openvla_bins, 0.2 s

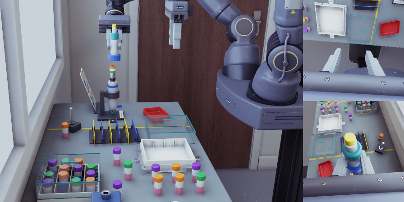R -128 -192 1349, 3 86 -51, -100 -1 -8, 25. L 67 -170 1139, -2 94 33, -12 -33 94, 50. Base. Camera 528, 3 -94 -33

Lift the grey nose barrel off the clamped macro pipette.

144 128 151 127 137 130 1 124 128 132 128 130 128 79 128 128 128
